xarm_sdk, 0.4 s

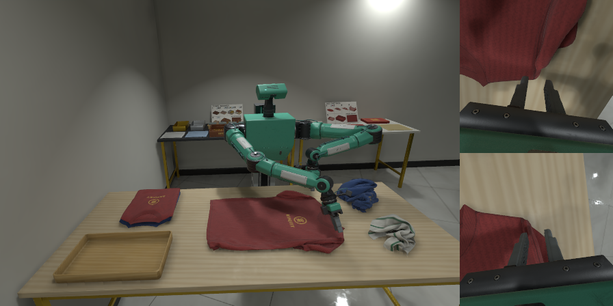R 777 200 77, 41 24 -88, 91 -6 41, 27. L 396 210 78, 9 1 -100, -100 -1 -9, 27. Base. Camera 1680 -289 797, -94 1 -35, 3 100 -3
right.set_servo_cartesian([777.1, 200.4, 77.1, 155.0, -13.9, 92.9])
right.set_gripper_position(212)
left.set_servo_cartesian([395.6, 209.6, 77.6, -174.7, 0.3, -89.6])
left.set_gripper_position(212)
base.move(0.0, 0.0, 0.0)

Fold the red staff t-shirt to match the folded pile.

right.set_servo_cartesian([776.9, 199.6, 78.6, 155.0, -14.0, 93.0])
left.set_servo_cartesian([396.0, 209.4, 79.5, -174.8, 0.3, -89.5])
base.move(0.0, 0.1, 0.0)
